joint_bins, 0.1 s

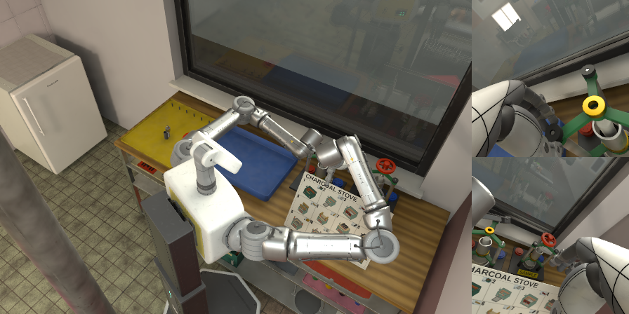R joints 81 66 -39 116 -104 101 -117, 532 -178 1255, 0 0 -100, 100 0 0, 104, tips 9 -10 133, 25 112 135, 6 113 135, -11 113 131. L joints 81 37 -79 102 56 -105 126, 691 101 1035, 1 0 -100, -68 -73 0, 25, tips 16 -34 134, 26 -75 135, 7 -75 135, -11 -43 71. Torso joints 774. Base. Camera -335 -732 2407, 39 55 -74, 81 -58 -1

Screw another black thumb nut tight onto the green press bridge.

128 128 128 128 128 128 128 255 128 128 128 128 128 128 128 128 128 128 128 128 127 133 127 134 123 138 115 14 129 119 125 127 132 127 128 132 126 128 128 127 128 128 128 128
